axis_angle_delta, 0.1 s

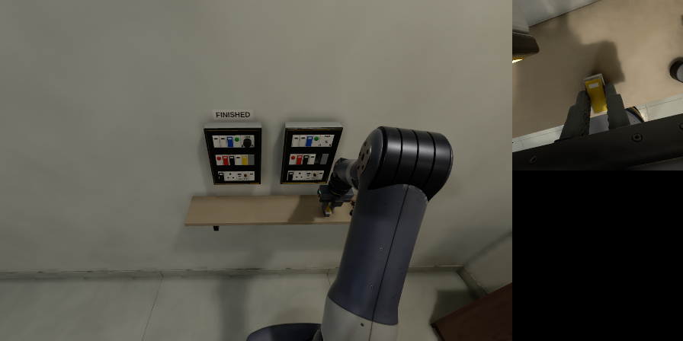R 539 -142 839, 16 -1 -99, -2 -100 0, 21. Base. Camera 26 152 1459, 77 -1 -64, -2 -100 0

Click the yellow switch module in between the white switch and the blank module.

position: -0.2 0.1 1.4; rotation: -0.02 -1.00 0.00 2.2; gripper: 1.2
